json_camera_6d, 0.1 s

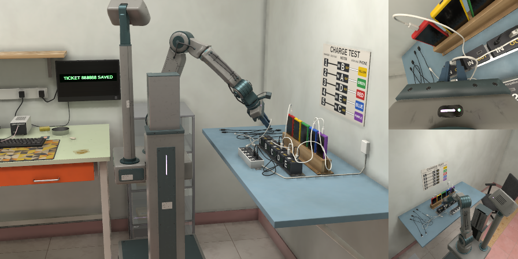R 341 -27 2222, 57 68 47, -15 64 -75, 15. Base. Camera 670, 0 -97 -25
{"arm": {"position": [0.341, -0.027, 2.222], "rotation": [0.810, -0.356, -0.466, -0.151, 0.641, -0.752], "gripper": 0.015}, "base": [0.000, 0.000, 0.000]}

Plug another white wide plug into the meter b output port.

{"arm": {"position": [0.340, -0.022, 2.193], "rotation": [0.806, -0.523, -0.277, 0.014, 0.484, -0.875], "gripper": 0.000}, "base": [0.000, 0.000, 0.000]}
